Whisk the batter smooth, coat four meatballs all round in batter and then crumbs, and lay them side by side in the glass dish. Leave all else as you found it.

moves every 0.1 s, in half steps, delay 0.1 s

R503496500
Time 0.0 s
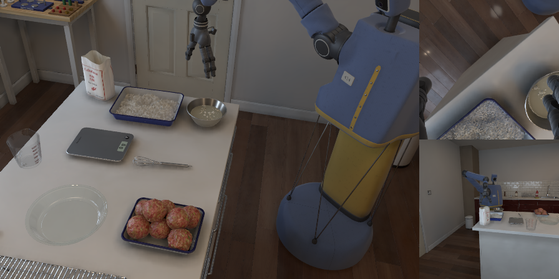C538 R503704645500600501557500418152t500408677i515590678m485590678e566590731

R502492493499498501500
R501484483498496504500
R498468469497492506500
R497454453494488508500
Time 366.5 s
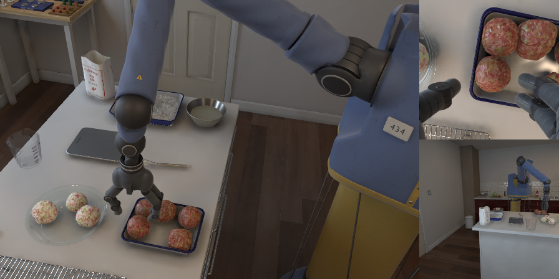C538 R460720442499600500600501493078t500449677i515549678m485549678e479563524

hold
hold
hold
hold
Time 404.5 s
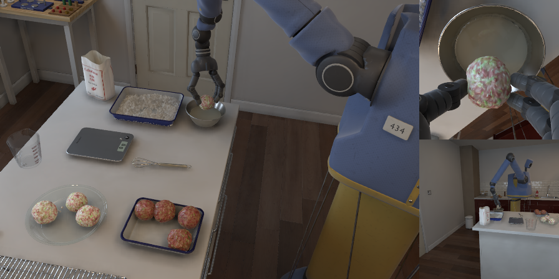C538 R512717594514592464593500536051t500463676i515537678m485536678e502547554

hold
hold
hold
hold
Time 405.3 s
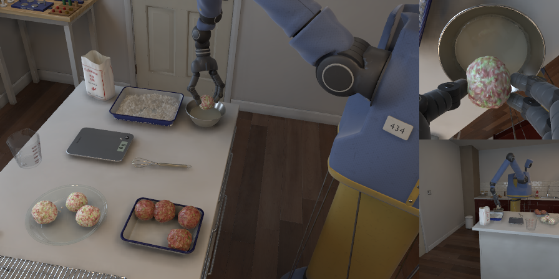C538 R512717594514592464593500536051t500463676i515537678m485536678e502547554

hold
hold
hold
hold
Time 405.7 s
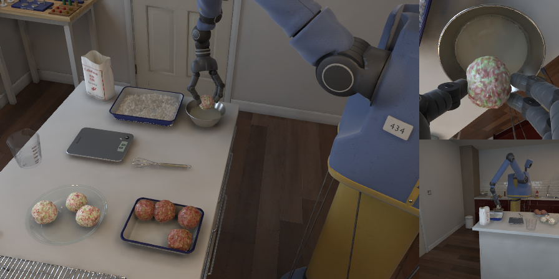C538 R512717594514592464593500536051t500463676i515537678m485536678e502547554

hold
hold
hold
hold
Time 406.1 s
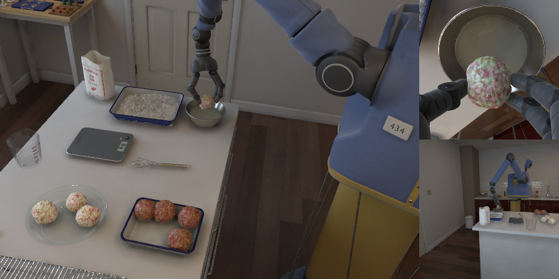C538 R512717594514592464593500536051t500463676i515537678m485536678e502547554

hold
hold
hold
hold
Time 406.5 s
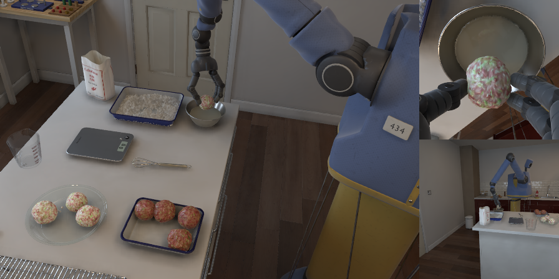C538 R512717594514592464593500536051t500463676i515537678m485536678e502547554

hold
hold
hold
hold
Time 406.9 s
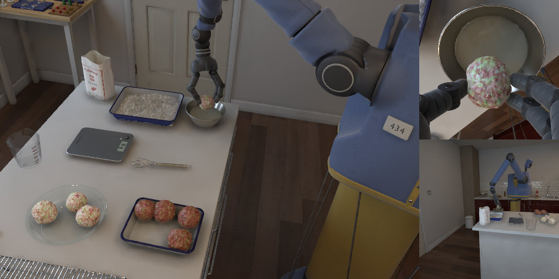C538 R512717594514592464593500536051t500463676i515537678m485536678e502547554

hold
hold
hold
hold
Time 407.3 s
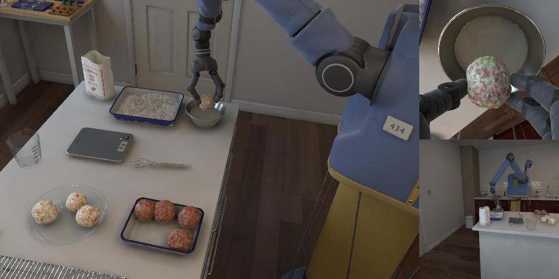C538 R512717594514592464593500536051t500463676i515537678m485536678e502547554

hold
hold
hold
hold
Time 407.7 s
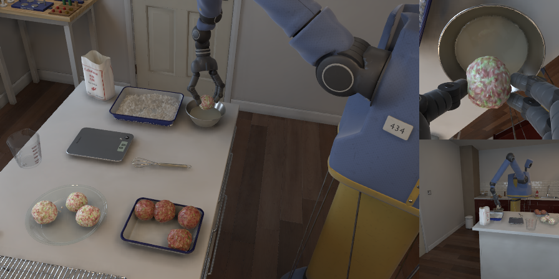C538 R512717594514592464593500536051t500463676i515537678m485536678e502547554

hold
hold
hold
hold
